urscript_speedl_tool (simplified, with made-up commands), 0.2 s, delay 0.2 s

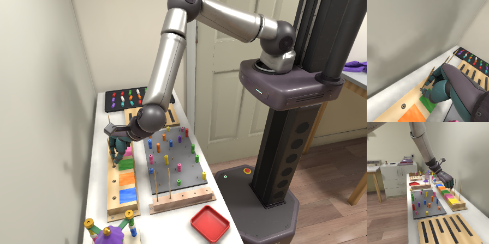R -231 549 558, -28 94 -19, -64 -4 77, 2, tips 15 34 124, 16 59 125, 7 44 74, -10 40 66, -21 40 59. Base. Camera 611, -1 59 81, 100 1 0

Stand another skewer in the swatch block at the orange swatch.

speedl(in_tool([-0.057, -0.182, -0.039, 0.00, 0.00, 0.00]), a=5)
rq_move(249)
set_thumb([0.000, 0.000, 0.000])
set_index([0.000, 0.000, 0.000])
set_middle([0.000, 0.000, 0.000])
set_ring([0.000, 0.000, 0.000])
set_little([0.000, 0.000, 0.000])
set_base([0.000, 0.000, 0.00])
